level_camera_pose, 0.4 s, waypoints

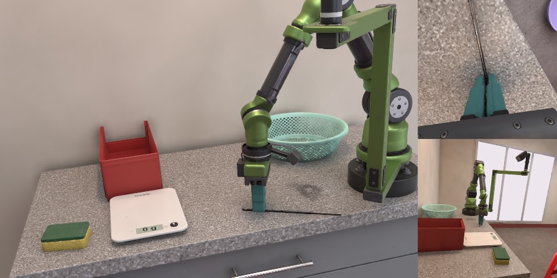R 82 523 959, 0 100 -1, -23 -1 -97, 7. Camera 540, -2 34 94, 100 7 0
R521631490500600499477499403007

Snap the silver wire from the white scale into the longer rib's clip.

R529629487500600500476499403000
